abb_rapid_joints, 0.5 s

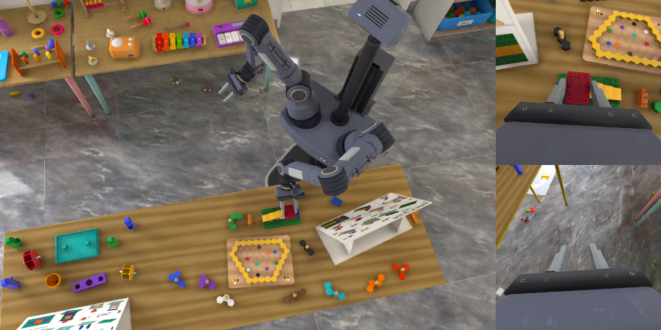R joints 52 22 -41 137 111 57 14, 215 -505 945, 66 -30 -68, -42 -91 0, 42. L joints -11 75 23 107 78 -78 160, 440 78 840, 43 49 -76, 75 -67 0, 47. Torso joints 588. Base. Camera 1012 249 2579, -33 -24 -91, -64 77 2
T_ROB_R: MoveAbsJ [52.4,21.7,-40.6,137.1,110.9,56.9,13.5], vmax, fine, tool0;
T_ROB_R: g_MoveTo 42.4;
T_ROB_L: MoveAbsJ [-11.0,74.8,22.7,106.9,77.9,-78.4,159.5], vmax, fine, tool0;
T_ROB_L: g_MoveTo 46.8;
Set_torso [587.7];
Set_base [0.0,0.0,0.0];

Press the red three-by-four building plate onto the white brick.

T_ROB_R: MoveAbsJ [52.4,21.5,-40.7,137.2,110.7,56.7,13.6], vmax, fine, tool0;
T_ROB_L: MoveAbsJ [-11.1,74.6,22.7,107.1,78.1,-78.3,159.5], vmax, fine, tool0;
T_ROB_L: g_MoveTo 57.8;
Set_base [0.0,0.1,0.0];
